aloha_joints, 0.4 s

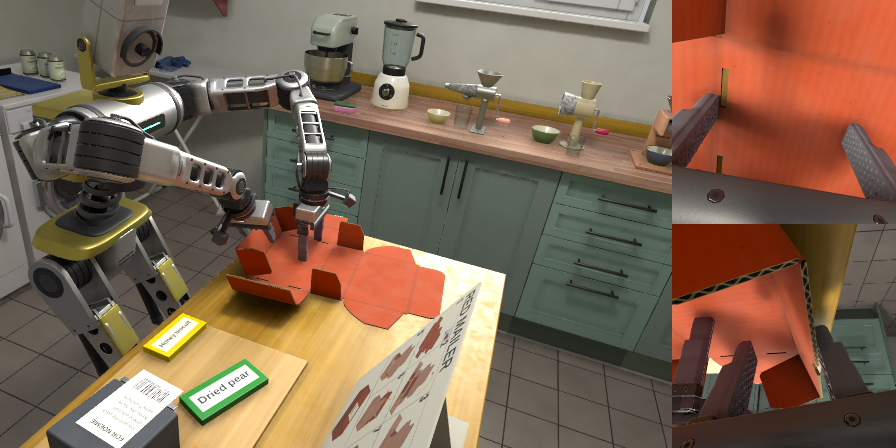R joints 113 31 -125 120 -87 27 -8, 377 5 62, 12 56 -82, -99 -1 -15, 46. L joints 102 23 -117 90 -79 68 -119, 474 93 15, 2 0 -100, -2 -100 0, 100. Torso joints 381. Base. Camera 773 -940 648, -20 86 -47, 96 28 10
[1.779, 0.402, -2.034, 1.567, -1.382, 1.188, -2.076, 0.91, 1.979, 0.534, -2.176, 2.101, -1.524, 0.466, -0.138, 0.42, 0.381, 0.000, 0.000, 0.000]

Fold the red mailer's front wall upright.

[1.755, 0.402, -2.045, 1.567, -1.382, 1.177, -2.085, 0.91, 1.833, 0.547, -2.056, 1.960, -1.232, 0.582, -0.404, 0.06, 0.379, 0.000, 0.000, 0.000]
